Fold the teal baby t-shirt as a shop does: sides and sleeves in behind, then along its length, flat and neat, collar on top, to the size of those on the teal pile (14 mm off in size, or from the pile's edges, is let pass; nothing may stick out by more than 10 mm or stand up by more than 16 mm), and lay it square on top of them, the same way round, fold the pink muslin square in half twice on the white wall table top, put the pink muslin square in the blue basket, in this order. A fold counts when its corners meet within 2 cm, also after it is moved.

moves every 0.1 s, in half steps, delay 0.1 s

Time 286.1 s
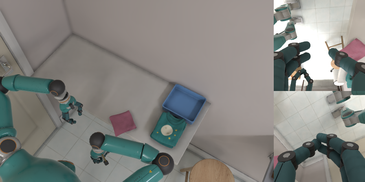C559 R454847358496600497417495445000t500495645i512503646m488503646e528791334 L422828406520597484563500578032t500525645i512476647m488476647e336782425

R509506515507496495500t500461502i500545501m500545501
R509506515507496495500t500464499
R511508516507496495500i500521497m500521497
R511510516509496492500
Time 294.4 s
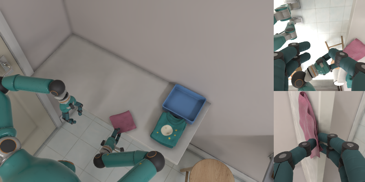C559 R473867402531544584485590459000t500487647i512504647m488504648e520806341 L422828406520597484563500578032t500525645i512476647m488476647e336782425

hold
hold
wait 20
R500496500498502500500
R500488502
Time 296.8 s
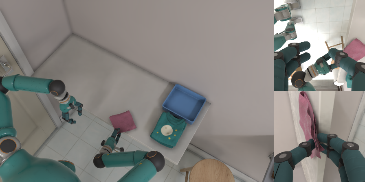C559 R473867402531544584485590459000t500488646i512504646m488504648e520806341 L422828406520597484563500578032t500525645i512476647m488476647e336782425

R500482502498500500500
R502480502498500500500
R500478502496502503500
R501476504
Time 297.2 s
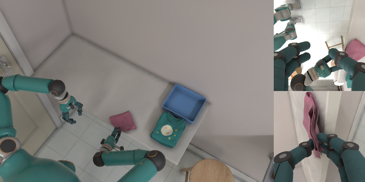C559 R473863403532545583484589458000t500488646i512503646m488504648e521804342 L422828406520597484563500578032t500525645i512476647m488476647e336782425

R501474504496502501500
R501470506496502501500
R501468508e503468504
R503468508496502503500
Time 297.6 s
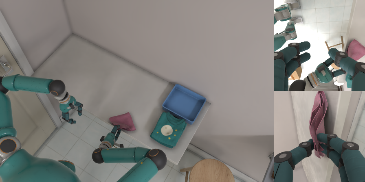C559 R473858404532548582482588455000t500488646i512503646m488504648e521799342 L422828406520597484563500578032t500525645i512476647m488476647e336782425

R503466508
R502464510496502503500
R504466512496502503500
R504466513494502501500
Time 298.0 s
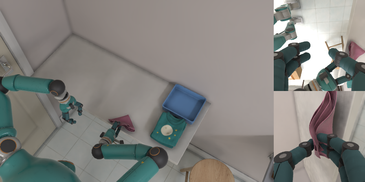C559 R474850405533551580480586453000t500488646i512503646m488504648e522793342 L422828406520597484563500578032t500525645i512476647m488476647e336782425

R502464514494502501500
R505462515496502503500
R505464515496502503500
R505466515496502503500
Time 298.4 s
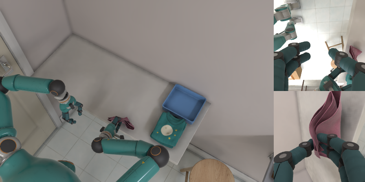C559 R475843408533554577478584451000t500488646i512503646m488504648e522786341 L422828406520597484563500578032t500525645i512476647m488476647e336782425

R505466515496502501500
R505468515496502501500
R505470517494502503500
R505470517
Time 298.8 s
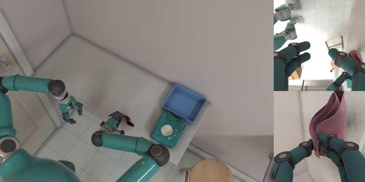C559 R476836412534557575477582448000t500488646i512503646m488504648e522780340 L422828406520597484563500578032t500525645i512476647m488476647e336782425

R505472515496502501500
R504474513496502501500
R504476513
R504476513498502502500
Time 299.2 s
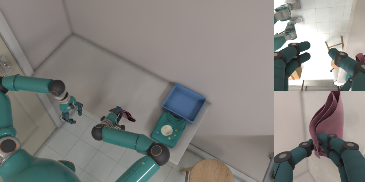C559 R477830415534559573475580446000t500488646i512503646m488504648e522776340 L422828406520597484563500578032t500525645i512476647m488476647e336782425

R504480512496502503500
R504484510
R504486510498500500500
R501488508
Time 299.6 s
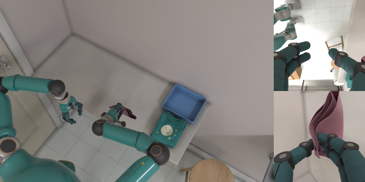C559 R478826417534561571474579445000t500488646i512503646m488504648e522773339 L422828406520597484563500578032t500525645i512476647m488476647e336782425

R501492504
hold
hold
hold
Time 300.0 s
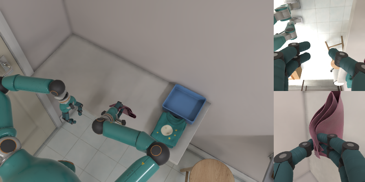C559 R478824418534561571474579445000t500488646i512503646m488504648e521772339 L422828406520597484563500578032t500525645i512476647m488476647e336782425

hold
hold
hold
hold
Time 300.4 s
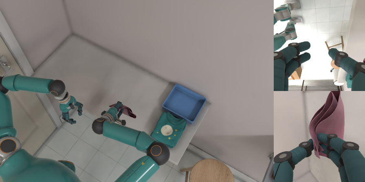C559 R478824418534561571474579445000t500488646i512503646m488504648e521772339 L422828406520597484563500578032t500525645i512476647m488476647e336782425

hold
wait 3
B502499500
B510496500
B523492500
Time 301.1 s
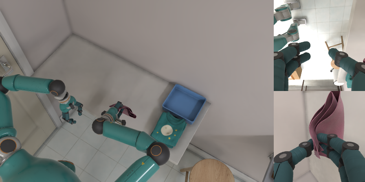C559 R478824418534561571474579445000t500488646i512503646m488504648e522772340 L422827406520597484563500578032t500525645i512476647m488476647e337782426

B536488500
B547484500
B554481499
B558480499
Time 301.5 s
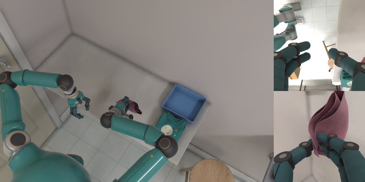C559 R489824427534561571474579445000t500488646i512503646m488504648e533772349 L433827416520597484563500578032t500525645i512476647m488476647e348782435

B558480500
B555481500
B548483500
B538486499
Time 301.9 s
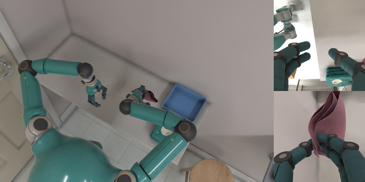C559 R510825444534562571473579444000t500488646i512503646m488504648e553772365 L454828433520597483563500578032t500525645i512476647m488476647e368782452

B525491500
B512496500
hold
hold
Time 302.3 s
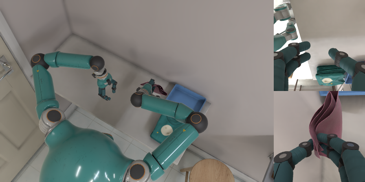C559 R521825453534562571473579444000t500488646i512503646m488504648e563772373 L464828441519597483563501577032t500525645i512476647m488476647e379782460

hold
hold
hold
hold
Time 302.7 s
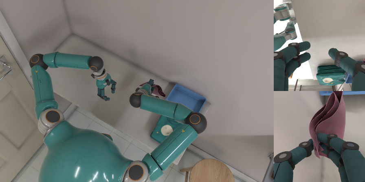C559 R520824452534561571473579445000t500488646i512503646m488504648e563772373 L463828440520597484563500577032t500525645i512476647m488476647e378782460

hold
hold
hold
hold
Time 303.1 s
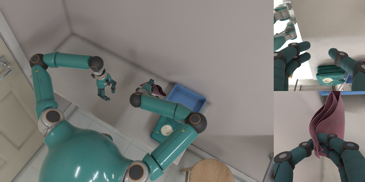C559 R520824452534561571473579445000t500488646i512503646m488504648e563772373 L463828440520597484563500577032t500525645i512476647m488476647e378782460

hold
hold
hold
hold
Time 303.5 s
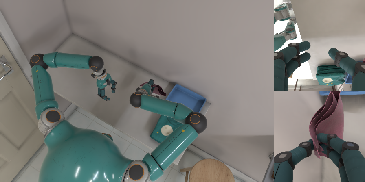C559 R520824452534561571473579445000t500488646i512503646m488504648e563772373 L463828440520597484563500577032t500525645i512476647m488476647e378782460

hold
hold
hold
hold
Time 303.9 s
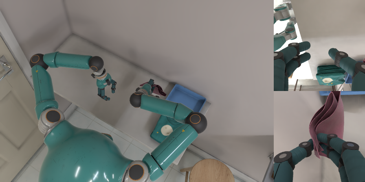C559 R520825452534561571473579445000t500488646i512503646m488504648e563772373 L463828440520597484563500577032t500525645i512476647m488476647e378782460

hold
hold
R506498499500504500500
R512496498500506500500
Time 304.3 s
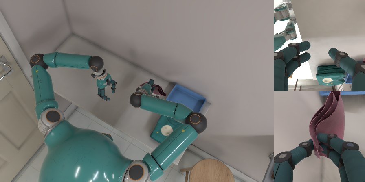C559 R520824452534561571473579445000t500488646i512503646m488504648e563772373 L463828440520597484563500577032t500525645i512476647m488476647e378782460

R518492497500508500500
R522492496500510500500
R526490496500514500500
R530490495498516500500
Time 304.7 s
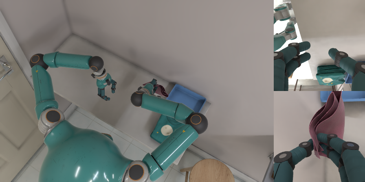C559 R524823451539561569470579447000t500488646i512503646m488504648e564772372 L463828440520597484563500577032t500525645i512476647m488476647e378782460

R532490497498516502500
R536490496500518502500
R540490495500520500500
R544490495500522500500
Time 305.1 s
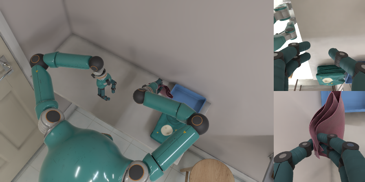C559 R532821450547562563462578451000t500488646i512503646m488504648e564771371 L463828440520597484563500577032t500525645i512476647m488476647e378782460

R546492494500522500500
R548492494500522500500
R550494494498524500500
R550496494498524500500
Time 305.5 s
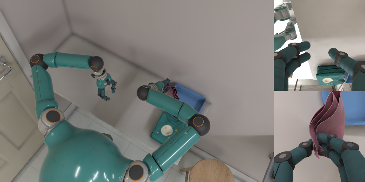C559 R542819449556562554454578457000t500488646i512503646m488504648e565770370 L463828440520597484563500577032t500525645i512476647m488476647e378782460

R550498494500524500500
R550500494500524500500
R550502494500524500500
R550502496500524500500
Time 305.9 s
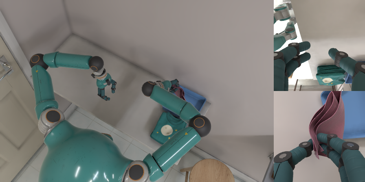C559 R553819447565563543447578466000t500488646i512503646m488504648e566771369 L463828440520597484563500577032t500525645i512476647m488476647e378782460

R548504496498522502500
R544506497498522502500i500477486e500500500
R542506495500520500500e498500502
R538506496500518500500e498500502
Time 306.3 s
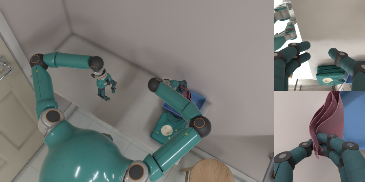C559 R563820446570564531441577475000t500488646i512503646m488504648e567771368 L463827440520597484563500577032t500525645i512476647m488476647e378782460

R536508496500516500500e500506502
R532506499500516500500
R528508497500514500500
R524506498500512500500
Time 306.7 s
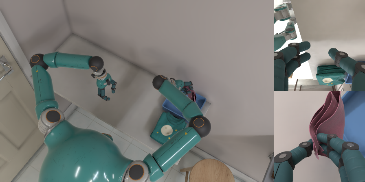C559 R571821445573564522438577482000t500488646i512503646m488504648e567772369 L463828440520597484563500577032t500525645i512476647m488476647e378782460

R522506498500510500500
R516504499500508500500
R508502499
hold
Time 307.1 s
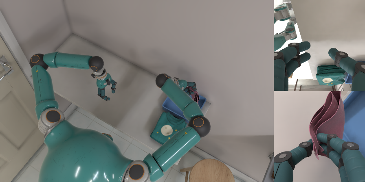C559 R575822445575564517437577486000t500488646i512503646m488504648e566773370 L463828440520597484563500577032t500525645i512476647m488476647e378782460

hold
hold
hold
hold
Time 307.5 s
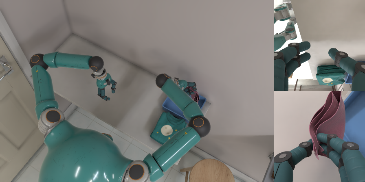C559 R575822445575564517437577486000t500488646i512503646m488504648e566774370 L463828440520597484563500577032t500525645i512476647m488476647e378782460

hold
hold
R511514504
R522528509
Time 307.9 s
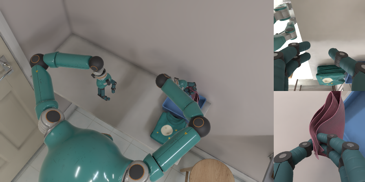C559 R575822445575564517437577486000t500488646i512503646m488504648e567774370 L463828440520597484563500577032t500525645i512476647m488476647e378782460

R524534508
R517530505
R509528503
R504528501
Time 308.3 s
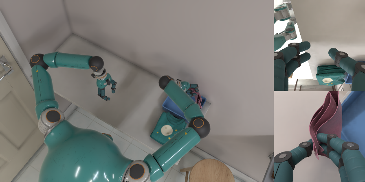C559 R579829446575564517437577486000t500488646i512503646m488504648e567777370 L463828440520597484563500577032t500525645i512476647m488476647e378782460

R502526502
R502524500
R498518498
R491514497
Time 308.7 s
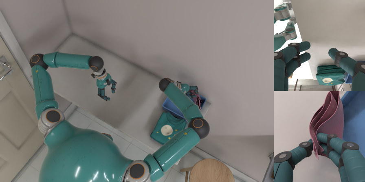C559 R580835446575564517437577486000t500488646i512503646m488504648e567780370 L463828440520597484563500577032t500525645i512476647m488476647e378782460

R483512497
R479510495
R479510495
R477512496
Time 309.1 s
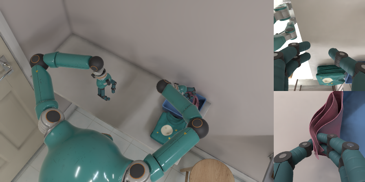C559 R576837446575564517437577486000t500488646i512503646m488504648e567782371 L463828440520597484563500577032t500525645i512476647m488476647e378782460

R477514496498500502500
R479514495
R481514497499500504500
R481514497499500506500
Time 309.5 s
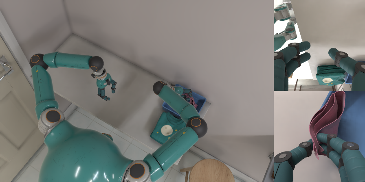C559 R571840445574565516436576486000t500488646i512503646m488504648e566783373 L463828440520597484563500577032t500525645i512476647m488476647e378782460

R481514497499500506500
R483514497499500506500
R486514498499500506500
R488514498499500504500
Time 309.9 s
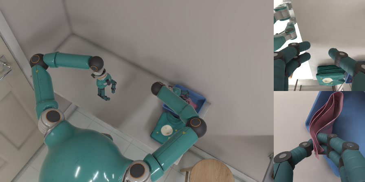C559 R568843444571569516433573485000t500488646i512503646m488504648e565785373 L463828440520597484563500577032t500525645i512476647m488476647e378782460

hold
R498504498500500502500
R500500500
hold
